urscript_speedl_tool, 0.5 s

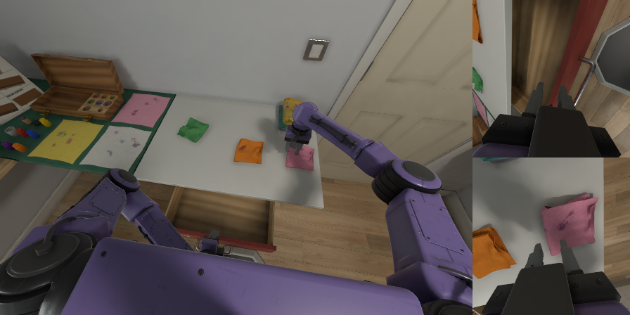R 254 644 461, 5 100 -1, 96 -5 -26, 36. L -79 703 97, 6 82 57, -8 57 -82, 32. Base. Head 9 57. Camera 1519, 0 84 54, 100 0 0

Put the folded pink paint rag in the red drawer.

speedl(in_tool([0.018, -0.001, 0.051, -0.06, -0.01, 0.02]), a=5) # right
rq_move(156) # right
speedl(in_tool([0.011, -0.164, 0.057, -0.36, -0.16, -0.33]), a=5) # left
rq_move(169) # left
set_base([0.000, 0.000, 0.000])
set_head([0.00, 0.00])
